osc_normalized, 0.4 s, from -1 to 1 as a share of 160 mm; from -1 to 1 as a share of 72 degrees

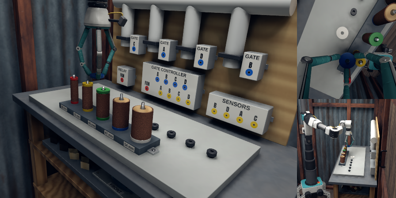R 470 -277 1010, 1 0 -100, -89 46 -1, 42, tips 0 -25 199, 26 15 199, -24 14 199. Base. Camera -221 -640 1196, 91 24 -32, 28 -96 7

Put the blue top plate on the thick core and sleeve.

[-0.372, -0.438, 0.060, 0.000, 0.000, 0.000, 0.69, 0.000, 0.000, 0.000, 0.000, 0.000, 0.000, 0.000, 0.000, 0.000, 0.000, 0.000, 0.000]
